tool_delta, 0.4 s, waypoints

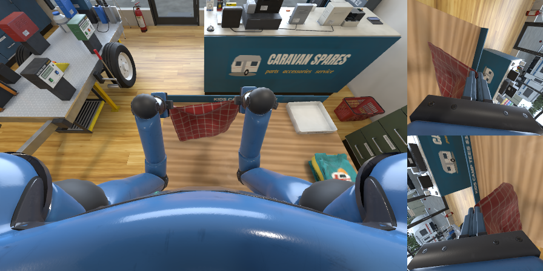R 165 462 424, 0 73 68, 0 68 -73, 2. L -163 486 418, 5 74 67, -5 -67 74, 6. Base. Head 0 62. Camera 873, 0 88 47, 100 0 0

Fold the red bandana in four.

R504511502498500500498 L500511489500506506494 B500500500
